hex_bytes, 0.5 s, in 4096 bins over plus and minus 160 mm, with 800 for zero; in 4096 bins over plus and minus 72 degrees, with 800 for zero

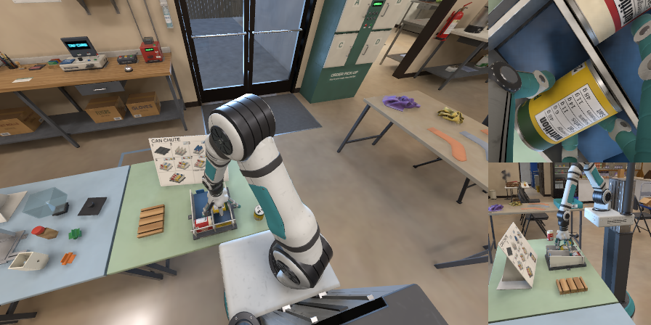R -124 812 369, 1 100 0, -26 0 96, 55, tips 0 -37 146, 89 -29 145, 21 28 146, -20 28 146, -94 -31 144. Base. Camera 879, 0 77 63, 100 0 0

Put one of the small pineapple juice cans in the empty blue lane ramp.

809802832800800800BFB80079A82080080080080C8508187F384B81B82680F823800800800
